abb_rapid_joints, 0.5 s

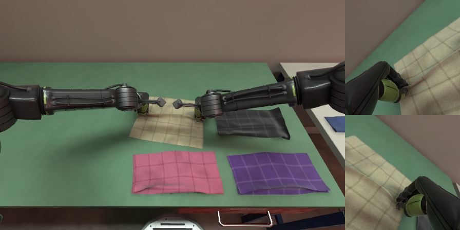R joints 91 27 -122 100 41 -59 103, 527 -104 847, 1 1 -100, 100 -8 1, 0, tips 14 38 125, 21 52 126, 3 49 126, -13 47 122, -28 49 110. L joints 81 34 -107 96 40 -57 80, 550 119 848, 1 1 -100, -100 8 -1, 0, tips 14 -37 125, 21 -50 125, 4 -49 125, -12 -47 122, -28 -49 109. Torso joints 440. Base. Head 0 52. Camera 100 0 1402, 62 0 -79, 0 -100 0
T_ROB_R: MoveAbsJ [91.5,27.2,-122.0,100.5,41.0,-58.6,102.8], vmax, fine, tool0;
T_ROB_R: g_MoveTo 0.0;
T_ROB_R: Set_thumb [14.5,38.4,125.0];
T_ROB_R: Set_index [21.3,51.9,126.0];
T_ROB_R: Set_middle [3.2,49.3,126.3];
T_ROB_R: Set_ring [-12.6,47.3,121.8];
T_ROB_R: Set_little [-28.0,49.1,109.6];
T_ROB_L: MoveAbsJ [81.4,33.7,-107.2,96.2,39.9,-56.6,79.7], vmax, fine, tool0;
T_ROB_L: g_MoveTo 0.0;
T_ROB_L: Set_thumb [13.8,-36.8,125.0];
T_ROB_L: Set_index [20.6,-50.0,125.4];
T_ROB_L: Set_middle [4.0,-49.3,125.0];
T_ROB_L: Set_ring [-12.5,-47.0,121.5];
T_ROB_L: Set_little [-27.8,-49.2,109.5];
Set_torso [440.0];
Set_base [0.0,0.0,0.0];
Set_head [0.2,51.6];

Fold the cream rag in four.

T_ROB_R: MoveAbsJ [99.7,28.4,-120.5,101.6,50.5,-57.8,94.9], vmax, fine, tool0;
T_ROB_R: Set_thumb [17.3,59.1,117.1];
T_ROB_R: Set_index [20.1,41.3,121.9];
T_ROB_R: Set_middle [4.3,42.8,122.9];
T_ROB_R: Set_little [-27.7,49.9,109.6];
T_ROB_L: MoveAbsJ [88.1,35.0,-104.1,98.6,48.2,-61.5,75.9], vmax, fine, tool0;
T_ROB_L: Set_thumb [16.4,-56.9,117.9];
T_ROB_L: Set_index [19.7,-39.2,121.2];
T_ROB_L: Set_middle [4.4,-45.8,123.3];
T_ROB_L: Set_ring [-12.4,-46.5,121.4];
T_ROB_L: Set_little [-27.8,-49.8,109.4];
Set_base [0.1,0.0,0.0];
